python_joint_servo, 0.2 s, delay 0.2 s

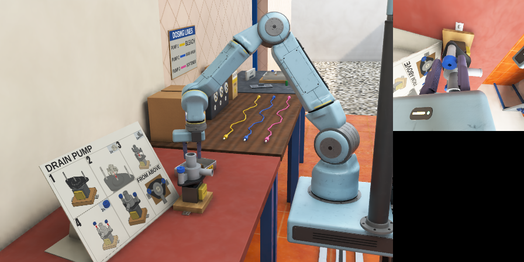R joints 16 27 36 113 -36 53 -92, 499 87 152, 1 0 -100, -94 -35 -1, 33. Torso joints 545. Base. Camera 51 1283 643, 33 -89 -30, -94 -33 -5
arm.servo_j([0.287, 0.477, 0.630, 1.978, -0.633, 0.933, -1.611])
arm.gripper.move(0.033)
torso.move(0.545)
base.move(0.000, 0.000, 0.000)

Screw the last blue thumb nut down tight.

arm.servo_j([0.413, 0.529, 0.783, 1.964, -0.758, 0.979, -2.260])
